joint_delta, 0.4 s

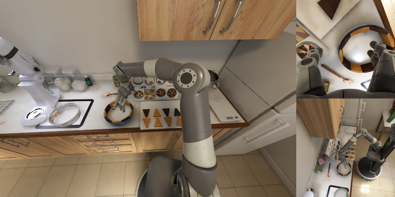R joints -10 40 51 86 -56 82 -109, 495 416 106, 0 0 -100, -88 48 0, 141, tips 0 -84 177, 30 80 179, 0 80 179, -30 121 160. Torso joints 739. Base. Head 11 47. Camera 19 172 694, 67 13 -73, 18 -98 0

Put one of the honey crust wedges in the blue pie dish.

R584390493659604396832473t500512500i500483500m500483500r500504496 T501 B500500500 E500500
